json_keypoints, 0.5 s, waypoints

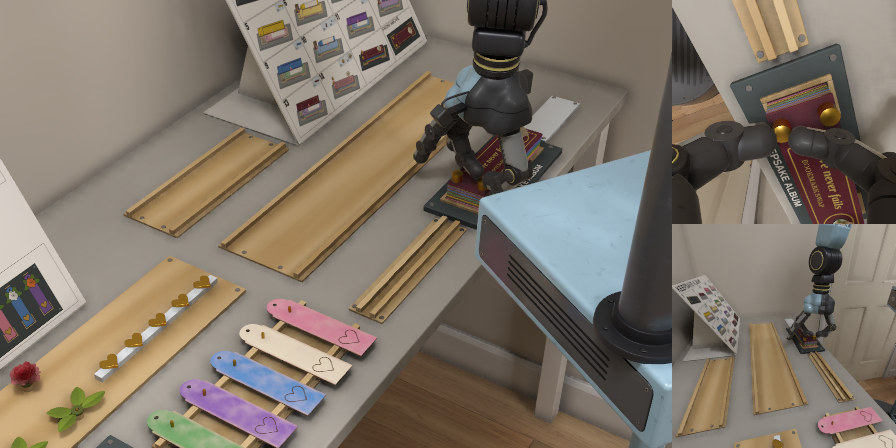R 440 51 54, 3 0 -100, 98 17 3, 8, tips 0 -18 158, 30 100 175, 0 14 161, -30 98 175. Camera -551 719 853, 73 -33 -60, -41 -91 -1
{"arm": {"points": [436.4, 51.4, 173.5, 426.3, 49.1, 53.1, 454.0, 53.8, 54.0], "thumb": [0.0, -17.9, 158.5], "index": [30.3, 99.6, 174.9], "middle": [0.0, 13.5, 160.7], "ring": [-30.3, 97.6, 175.3]}}

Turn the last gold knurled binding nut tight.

{"arm": {"points": [437.3, 48.7, 174.5, 431.9, 35.5, 54.1, 444.9, 68.2, 55.0], "thumb": [0.0, -20.1, 158.4], "index": [30.3, 118.8, 161.7], "middle": [0.0, 18.4, 160.7], "ring": [-30.3, 113.7, 166.2]}}
